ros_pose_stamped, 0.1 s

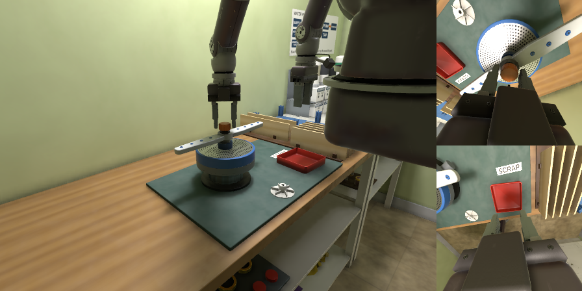R 411 -282 1100, 0 -1 -100, -1 -100 1, 46. L 509 3 1065, 0 0 -100, 71 71 0, 44. Base. Camera -6 497 1266, 69 -62 -36, -68 -74 -3
right_pose: {position: {x: 0.4113, y: -0.2819, z: 1.1000}, orientation: {x: 1.000, y: -0.004, z: 0.000, w: 0.003}}
right_gripper: {position: 0.0458}
left_pose: {position: {x: 0.5093, y: 0.0032, z: 1.0648}, orientation: {x: -0.382, y: -0.924, z: -0.001, w: 0.002}}
left_gripper: {position: 0.0444}
base: {forward: 0.0000, left: 0.0000, turn_left: 0.000}

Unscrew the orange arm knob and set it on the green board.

right_pose: {position: {x: 0.4113, y: -0.2821, z: 1.0999}, orientation: {x: 1.000, y: -0.004, z: 0.000, w: 0.003}}
left_pose: {position: {x: 0.5085, y: 0.0036, z: 1.0643}, orientation: {x: -0.404, y: -0.915, z: -0.001, w: 0.003}}
base: {forward: 0.0001, left: 0.0001, turn_left: 0.000}
